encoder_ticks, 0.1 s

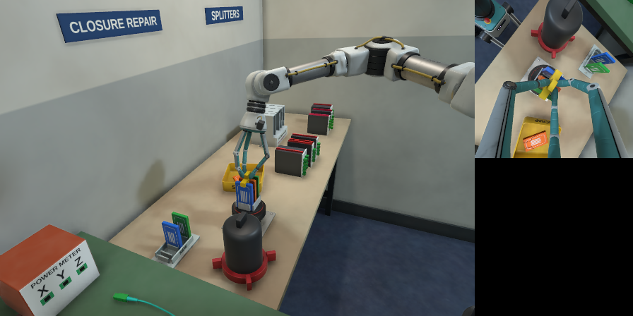R joints 105 49 -107 94 112 -67 34, 639 -201 193, 4 36 -93, 99 9 8, 10, tips 0 -15 199, 9 6 198, -7 6 197. Torso joints 351. Base. Camera 298 510 669, 41 -79 -46, -90 -43 -6
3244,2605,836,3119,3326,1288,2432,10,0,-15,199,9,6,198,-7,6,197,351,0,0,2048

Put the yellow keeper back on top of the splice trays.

3231,2601,832,3112,3321,1298,2428,0,1,1,194,2,-7,194,-7,-5,195,350,0,0,2048
